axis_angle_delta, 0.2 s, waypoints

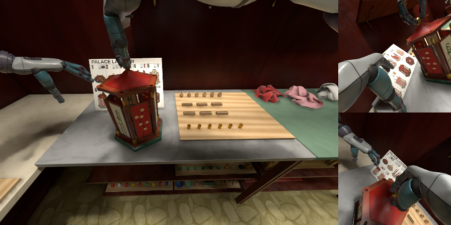R 661 132 333, 0 0 -100, 91 42 0, 15, tips 22 40 152, 34 72 154, 9 77 154. L 725 396 206, 25 -24 -94, -66 66 -35, 119, tips 22 14 152, 30 -130 154, 6 -130 154. Base. Head -1 39. Camera 266 -2 432, 78 -2 -63, -2 -100 0

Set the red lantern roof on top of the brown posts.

right position: 0.0 0.2 -0.3; rotation: 0.28 -0.91 -0.30 1.7; gripper: 0.0; thumb: 0.3 2.6 -1.0; index: -0.2 -1.2 -0.4; middle: -0.1 -1.5 -0.7
left position: 0.0 0.0 0.0; rotation: 0.08 0.93 0.37 0.1
base: 0.0 0.0 0.0
